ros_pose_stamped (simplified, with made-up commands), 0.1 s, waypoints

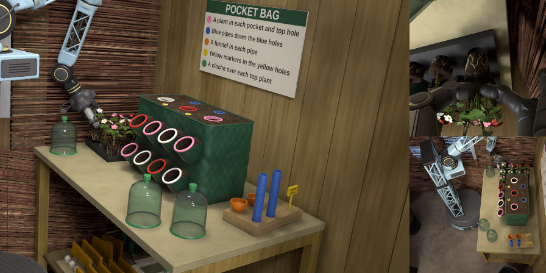R 629 21 96, 42 -39 -82, 69 73 0, 8, tips 0 -17 158, 30 110 169, 0 14 160, -30 110 169. Camera -953 -1412 682, 84 47 -27, 52 -85 11
pose: {position: {x: 0.6294, y: 0.0212, z: 0.0955}, orientation: {x: 0.353, y: 0.886, z: -0.110, w: 0.280}}
gripper: {position: 0.0082}
thumb: {thumb_x: 0.0000, thumb_y: -0.0173, thumb_z: 0.1578}
index: {index_x: 0.0303, index_y: 0.1096, index_z: 0.1688}
middle: {middle_x: 0.0000, middle_y: 0.0142, middle_z: 0.1601}
ring: {ring_x: -0.0303, ring_y: 0.1096, ring_z: 0.1688}

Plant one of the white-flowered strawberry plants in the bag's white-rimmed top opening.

pose: {position: {x: 0.6450, y: -0.0044, z: 0.1855}, orientation: {x: 0.346, y: 0.903, z: -0.105, w: 0.234}}
gripper: {position: 0.0000}
thumb: {thumb_x: 0.0000, thumb_y: -0.0162, thumb_z: 0.1567}
index: {index_x: 0.0303, index_y: 0.1072, index_z: 0.1695}
middle: {middle_x: 0.0000, middle_y: 0.0102, middle_z: 0.1581}
ring: {ring_x: -0.0303, ring_y: 0.1072, ring_z: 0.1695}
